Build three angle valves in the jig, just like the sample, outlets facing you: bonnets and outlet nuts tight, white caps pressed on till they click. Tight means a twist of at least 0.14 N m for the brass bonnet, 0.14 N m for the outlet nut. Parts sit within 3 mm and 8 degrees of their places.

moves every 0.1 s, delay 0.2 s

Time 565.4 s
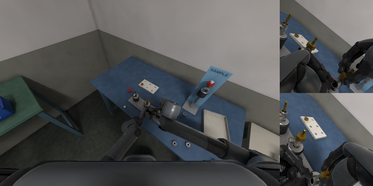C551 R537644331502600500525500597015t516531623i525560623m506565624r486543556e602603251 L526652328596527509509501400000t523456581i524451624m506456575r487460567e437622225 E500552

hold
Rt503512496i500498499m500492497
Rt500499500i500499500m500499500
Ri500501500m500501500 L502499499
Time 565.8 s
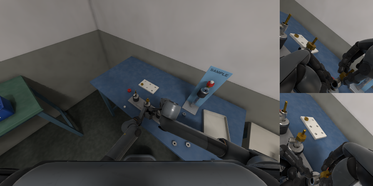C551 R537644331502600500525500597015t516531623i525560623m506565624r486543556e602603251 L525652329596527509509501400000t523456581i524451624m506456575r487460567e437622225 E500552

R501499500t500499500i500502500m500502500
Rt500499500i500503500m500502500 Li500498500
Rt500498500i500504500m500503500
R500496499t501491500i501510501m500508500r500499504
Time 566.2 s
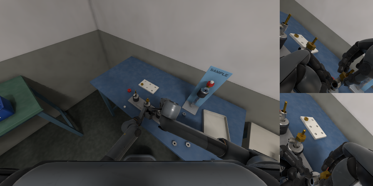C551 R537644331502600500525500597019t515528623i525561623m506567625r486543556e602603251 L525652328596527509509501400000t523456581i524451624m506456575r487460567e437622225 E500552

R500488499t501487500i501512501m500509500r500497506 Li500497500
R500482500t501491500i501510501r500498507 L499499499
R501480500r500499506 L493497498
R500484500i500503501r500500504 L487496498
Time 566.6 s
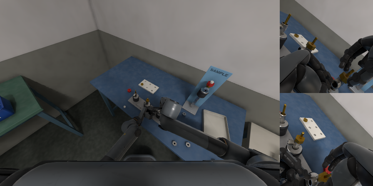C551 R537640331502600500525499597038t516519623i526572624m506575625r487541561e602603251 L525652328596527509509501400000t523456581i524451624m506456575r487460567e437622225 E500552

R500492500r500500503 L483495498i500499500
L486496499i500501500
L494498500499500499500
L499500500i500501500
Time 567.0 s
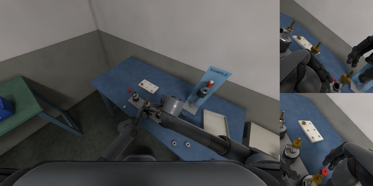C551 R537635331502600500525500597043t516517623i526576625m506576625r487540566e602603253 L519650328596527509509501400000t523456581i524451624m506456575r487460567e432621224 E500552

hold
hold
R499493500
R498487502500498500500 L499499500
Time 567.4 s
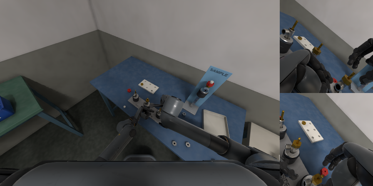C551 R536635331502600500525500597043t516517623i526576625m506576625r487540566e602603253 L519650328596527508509500400000t523456581i524452624m506456575r487460567e430621224 E500552

R493485511500491500500 L494492500498499500500
R488486521500483500500 L487483500495498500500
R484485528500477500500 L481474501493498499500
R482484532500474500500e503483530 L480467502493498499500e497496490
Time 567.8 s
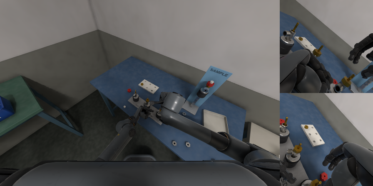C551 R534630334502600500516500599043t516517623i526576625m506576625r487540566e602602256 L517648328596527509510498400000t523456581i524452624m506456575r487460567e431621223 E500552

R482485531500475500500 L489459505498500500500e495499499
R485486528501478500500 L500455507504501501500e494501509
R489489522501483501500 L511459504507502501500
R492493515500488501500 L518467500507502500500e504503509
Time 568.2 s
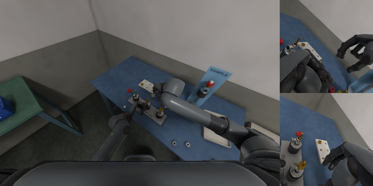C551 R527623347502600499480501598043t516517623i526576625m506576625r487540566e602596268 L511632329596527509511492401000t523456581i524452624m506456575r487460567e431620218 E500552

R496496507500493501500 L519478495505501500500e504502505
L515487492e502501501
L507494494e501500499
hold
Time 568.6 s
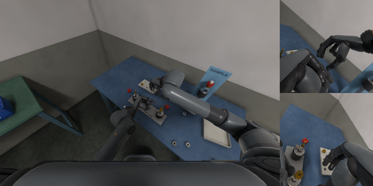C551 R524620353501600500464501593043t516517623i526576625m506576625r487540566e601593274 L518620328596527509509500400000t523456581i524452624m506456575r487460567e432621221 E500552

L500500500
hold
hold
hold
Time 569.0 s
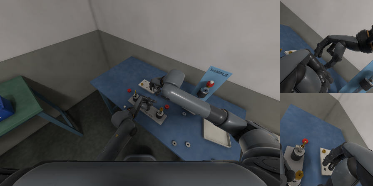C551 R524620353501600500465500594043t516517623i526576625m506576625r487540566e602593274 L519619328596527509509500400000t523456581i524452624m506456575r487460567e432621221 E500552

L500500499
L500500499
hold
hold
B505500500
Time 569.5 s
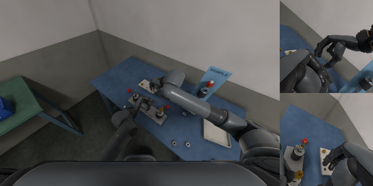C551 R524620353501600500465500594043t516517623i526576625m506576625r487540566e602593274 L519619327596527509509501400000t523456581i524452624m506456575r487460567e432621221 E500552

B517500500
B532500501
B541500502
L500503507 B541500503
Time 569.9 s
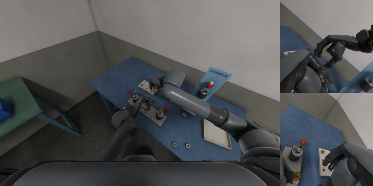C551 R524620354501600501465500594043t516517623i526576625m506576625r487540566e602593275 L519618328596527509510501400000t523456581i524452624m506456575r487460567e432621222 E500552

B532500503
B516500502
hold
hold
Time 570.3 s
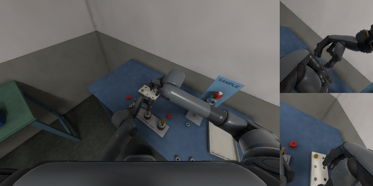C552 R524621352501600499465501594043t516517623i526576625m506577625r487540566e602592270 L519619326596527509509500400000t523456581i524452624m506456575r487460567e432621217 E500552

hold
Rt500501500
hold
hold
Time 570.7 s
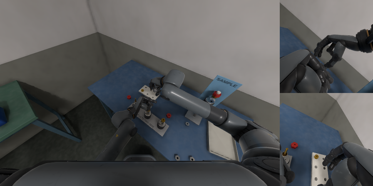C551 R524620354501600501465500594043t516517623i526576625m506576625r487540566e602593276 L519618328596527509509501400000t523456581i524452624m506456575r487460567e432621223 E500552

hold
hold
R497506508500497500500
R494514521500494500500
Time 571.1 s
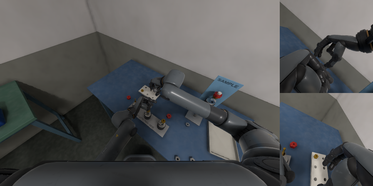C551 R524620353501600500465501594043t516517623i526576625m506576625r487540566e602593274 L519619327596527509509501400000t523456581i524452624m506456575r487460567e432621221 E500552

R491521532500491500500
R488525537500488500500
R486528542501486500500
R485531545501485500500
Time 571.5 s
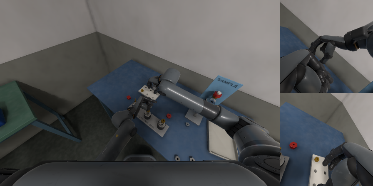C551 R521627363502600499455501589043t516517623i526576625m506576625r487540566e598593278 L519619327596527509510500400000t523456581i524452624m506456575r487460567e432621221 E500552

R485532547501484501500
R485531547501485501500
R487528543501487500500
R489525535501489500500
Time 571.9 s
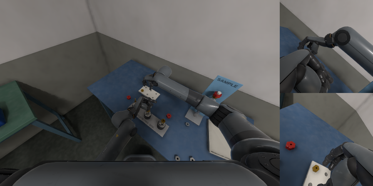C551 R516641383501600499435501576042t516518623i526576625m506577625r487541566e586591291 L519619327596527509510501400000t523456581i524452624m506456575r487460567e433621221 E500552

R493521521502493501500
R497518508502497500500
R500511502501499500500
hold
